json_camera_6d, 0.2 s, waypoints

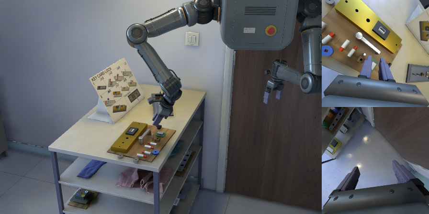R 639 -46 2248, -5 85 52, 82 -26 51, 94. L -27 73 2002, -41 69 59, -5 -67 74, 23. Base. Camera 1040, -1 -90 -43
{"right": {"position": [0.639, -0.046, 2.248], "rotation": [-0.570, -0.451, 0.686, 0.820, -0.259, 0.511], "gripper": 0.094}, "left": {"position": [-0.027, 0.073, 2.002], "rotation": [-0.911, -0.273, -0.310, -0.051, -0.669, 0.742], "gripper": 0.023}, "base": [0.000, 0.000, 0.000]}

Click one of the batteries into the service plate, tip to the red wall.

{"right": {"position": [0.639, -0.046, 2.248], "rotation": [-0.570, -0.452, 0.686, 0.820, -0.259, 0.510], "gripper": 0.094}, "left": {"position": [-0.037, 0.090, 1.979], "rotation": [-0.904, -0.377, -0.201, 0.078, -0.608, 0.790], "gripper": 0.023}, "base": [0.000, 0.000, 0.000]}
